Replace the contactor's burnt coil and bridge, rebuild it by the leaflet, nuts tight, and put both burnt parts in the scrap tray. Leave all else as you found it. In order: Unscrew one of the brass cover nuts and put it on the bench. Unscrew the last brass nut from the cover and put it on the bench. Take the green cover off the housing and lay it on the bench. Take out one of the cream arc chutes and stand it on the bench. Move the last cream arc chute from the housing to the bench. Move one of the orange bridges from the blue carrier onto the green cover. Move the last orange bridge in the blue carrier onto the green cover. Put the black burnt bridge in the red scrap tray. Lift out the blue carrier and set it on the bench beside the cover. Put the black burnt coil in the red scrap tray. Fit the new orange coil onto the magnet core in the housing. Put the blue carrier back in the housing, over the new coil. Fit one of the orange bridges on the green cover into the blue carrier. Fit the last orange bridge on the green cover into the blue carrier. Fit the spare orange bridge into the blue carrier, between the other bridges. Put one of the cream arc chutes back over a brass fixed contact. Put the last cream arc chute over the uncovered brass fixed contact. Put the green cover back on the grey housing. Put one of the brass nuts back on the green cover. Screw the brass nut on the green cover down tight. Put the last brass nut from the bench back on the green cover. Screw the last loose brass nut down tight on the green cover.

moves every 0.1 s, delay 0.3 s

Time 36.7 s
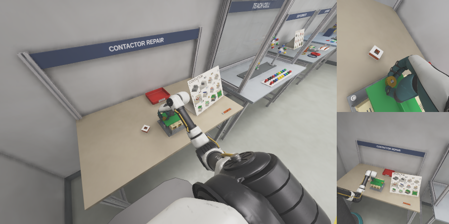C546 R492650378501600500404501529020t515529624i524565625m506565625r490542557l478541552e543624300 E468546

hold
hold
R500498499500501499500t498509498m500495498
R500498499500506499500t499504499i500498499m500498499
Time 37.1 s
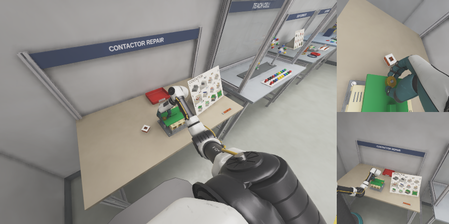C546 R492650378500600500401500484020t515529624i524565625m506565625r490542556l478542551e539616310 E469546

R500498499500525499500t500499500i500501500m500501500
R500498499500545500500t500497500i500503500m500503500
R500498498500557500500
R499499497500560500500
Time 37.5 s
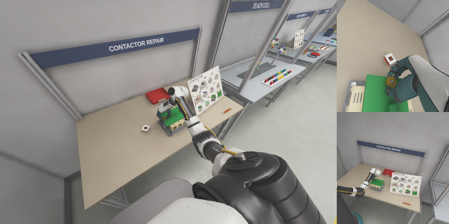C546 R492650378500600500401500490021t515528624i524565625m506565625r490542556l478542551e539616310 E468546

R498499497501560500500
R498499498501558500500
R499499499500557499500i500501500m500501500r500498503l500500502
R499500499500557499500t500499500r500498506l500499504
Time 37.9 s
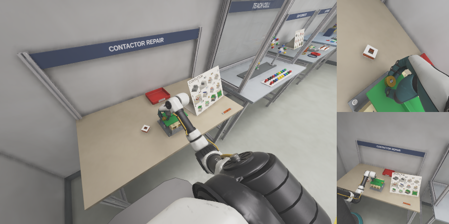C546 R492649378500600499422500562027t515526624i524568625m506568625r490542556l478542551e542625298 E468546

R498500499500559499500r500500505
R498500498500560499500r500500503l501498505
R498499499499560498500r500500502
R498499499499560498500r500500502l500500502
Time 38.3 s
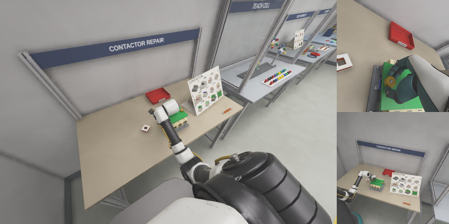C546 R493649378499600500489500599028t515526624i524569625m506569625r490540560l478541554e525631286 E468546

R498499499499560498500r500500502l500500502
R499499499500559499500r500500502
R499498499500542499500r500500502
R500497498500520499500
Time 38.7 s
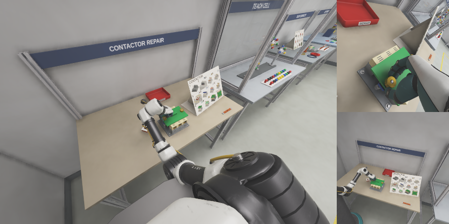C546 R492650378499600500566501575028t515525624i524569625m506569625r490541563l478540558e507626287 E468546

R500498497
hold
Rr500499501
hold
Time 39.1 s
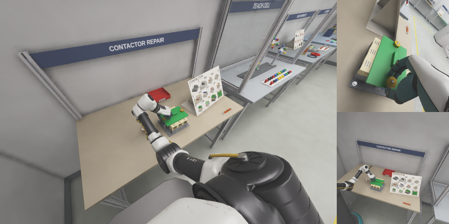C546 R493650378500600501593500536028t515525624i524569625m506569625r490541565l478540559e500618296 E468546

Rt500502500i500498500m500497500
R499499499499499500500t500503500i500496500m500495500
R500498499500498500500
R500498499500492500500t500503501i500496501m501500500
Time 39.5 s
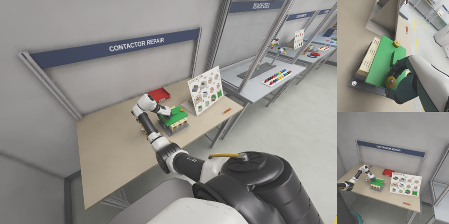C546 R492650378500600500593500536028t515525624i524569625m506569625r490540566l478540559e500618296 E468546

R500498498500485500500t501500500i499500500m500499499
R499499498500470500500t501505499i499499499m500497499r500501498l501500499
R500499498500455500500t500508497i499497498m500495498r500500497l501500497
R501499497500445500500r500500497
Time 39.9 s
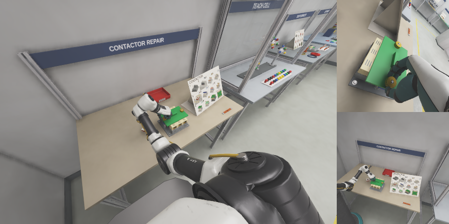C546 R492649378500600500590500543024t515527625i524565626m506566626r490540566l478540559e500619295 E468546

R501498498501443500500t499508498i500496499m500495498r500500497l500500498
R501498498501443500500t499509498i499495499r500500497l500500498
R500498499500443500500m500495499r500500497l500500498
R500498499500442500500t499510498m500494499r500500497l501501498
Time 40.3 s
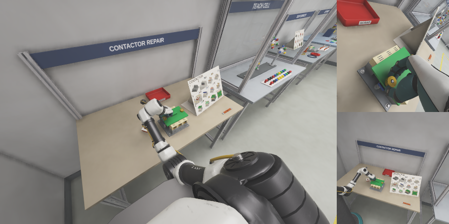C546 R492650378500600499549501587021t516529623i524565625m506565625r490540563l479540557e507626287 E468546

R501498499500443501500r500500497l501501498
R501498499500442501500t498510497l500501498
R500498499499442501500i500495499r500501498l500500498
R500498499499443500500
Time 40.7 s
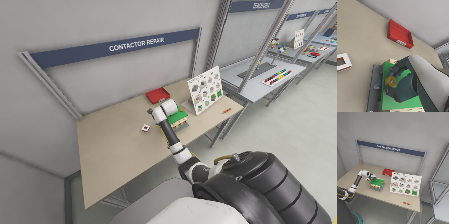C546 R492650378501600500472500596021t516529624i523565625m506564625r490540560l479540554e523631285 E468546

R501498500499443500500r500501499l500501499
R501498500499442501500
R500498500499443501500r499501499l500501499
R500497500499460501500
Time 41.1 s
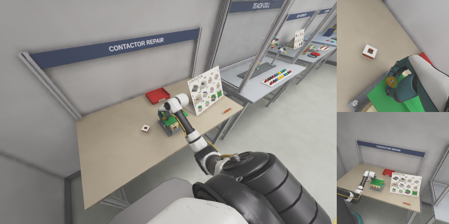C546 R492650378501600500412501548020t515529624i524565625m506565625r490541558l479541552e541626296 E468546

R500497499499481501500
Rm500495498r500502499
hold
hold
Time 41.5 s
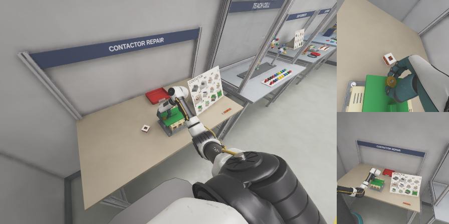C546 R492650378500600500401500485020t516529624i524564625m506564625r490542557l478542551e539617310 E468546

hold
hold
R501497499
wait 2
R501497499500501499500t499508498i499496499
R501497499500506499500t499503499i500498499m500498499
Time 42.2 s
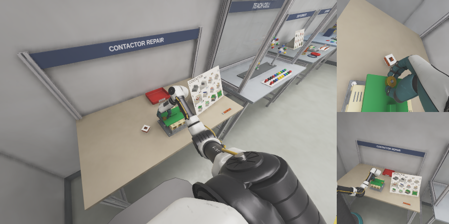C546 R492649378500600500401500484020t515529624i524565625m506565625r490543556l478542551e539616311 E468546

R501497498500525499500t500499500i500501500m500501500
R501498498501545500500t500497500i500503500m500502500
R500498497501557500500m500502500
R499498498501559500500
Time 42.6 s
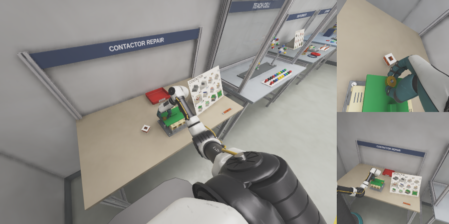C546 R493649378500600499400500490022t515529624i524565625m506566626r490543556l478542551e540616310 E468546

R498499498500559500500
R498500499500558500500
R498500498500557499500
R498499499500557499500
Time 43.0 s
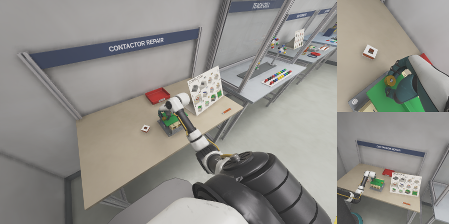C546 R493649378500600500422500562027t515527624i524569625m506568626r490543556l478542551e543625297 E468546

R498500498500559499500m500501500
R498500499500559499500r500500503l500499501
R498500498499560498500t500499501r500498506l501498505
R497499499499560498500i499501500r500499504l500498504
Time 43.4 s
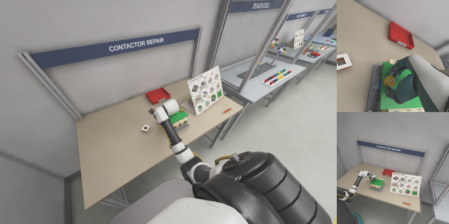C546 R493649378499600500490500599027t515526624i524568625m506568626r490543556l478542551e525631286 E468546

R497499499499560499500t500499500
R498499499500558499500t500499500r500498503l500500502
R499498499500542498500r500498504
R499497498499519498500
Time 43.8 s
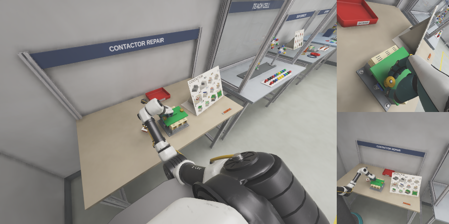C546 R493649378499600500566501575029t515525624i524569625m506569626r490542561l478540555e507626287 E468546

R499498497499504500500r500500502l500500502
hold
R500498498500500500500r500500501
Rt500505500i500495500m500494499r500500501l501499502
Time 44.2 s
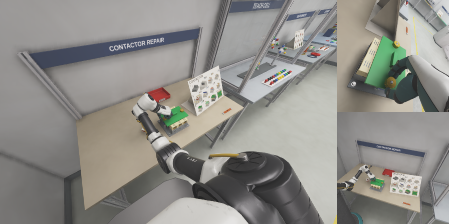C546 R493649378501600500593499536030t515524624i523569625m506569626r490540564l478540557e500618296 E468546

R499499499500499500500
R499499499500495500500i500495500m500495500
R500499499500489500500i500500499m500500499
R500499499500478500500t501507498i500498499m500498499r500500498l500501498
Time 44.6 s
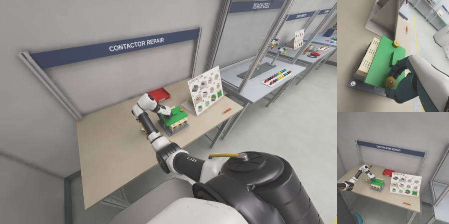C546 R493649378500600500593500536025t515526624i523567625m506566625r490540566l479539559e500618296 E468546

R500499498500462500500t501511497i500496499m500496498r500500497l501500497
R500498498500450500500t501511497r500500497l501500497
R501498498500444500500i499496499m500495498r500500497l501500497
R501498498500443500500t499511497i499494498m500494498r500500497
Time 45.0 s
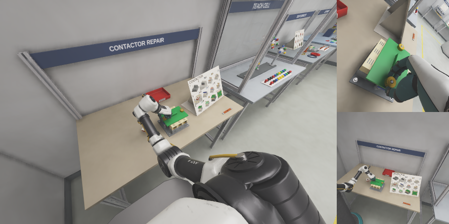C546 R493649378500600499583500556022t515528624i524565625m506565625r490540565l479539558e501621293 E468546

R501498498501442501500r500500497l500500498
R501498499501442501500r500500497l500500498
R501498499500442500500
R501498499500443500500t498511497i499494499r500501497l500501498
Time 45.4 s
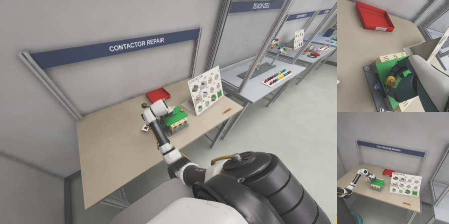C546 R493649378501600499521501598020t517529624i524565625m507564625r490540561l479539555e512629285 E468546

R501498499500442501500
R501498499499443501500
R501498499499442500500
R501498499499443500500r499501499l500501499
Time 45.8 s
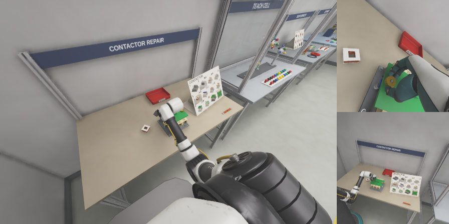C546 R493649378501600500445500584020t516529624i524565625m507564625r490540558l479540553e532630289 E468546

R501498499499442501500
R501498499499451501500
R501497499499471501500r500502499
hold
